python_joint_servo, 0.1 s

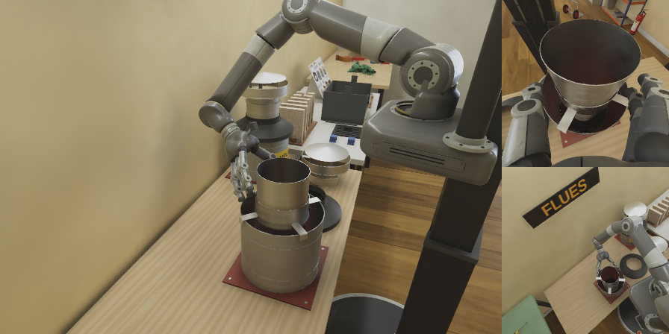R joints 5 67 30 88 -33 97 -88, 403 196 303, -82 12 -57, 14 99 0, 152, tips 0 -89 178, 30 99 174, 0 87 179, -30 99 174. Torso joints 944. Camera -60 932 809, 51 -72 -47, -82 -58 0
arm.servo_j([0.090, 1.162, 0.517, 1.540, -0.569, 1.691, -1.543])
arm.gripper.move(0.152)
arm.move_thumb(0.000, -0.089, 0.178)
arm.move_index(0.030, 0.099, 0.174)
arm.move_middle(0.000, 0.087, 0.179)
arm.move_ring(-0.030, 0.099, 0.174)
torso.move(0.944)

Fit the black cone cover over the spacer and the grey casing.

arm.servo_j([0.124, 1.145, 0.498, 1.485, -0.638, 1.805, -1.637])
arm.move_thumb(0.000, -0.091, 0.177)
arm.move_index(0.030, 0.118, 0.162)
arm.move_middle(0.000, 0.090, 0.178)
arm.move_ring(-0.030, 0.116, 0.164)
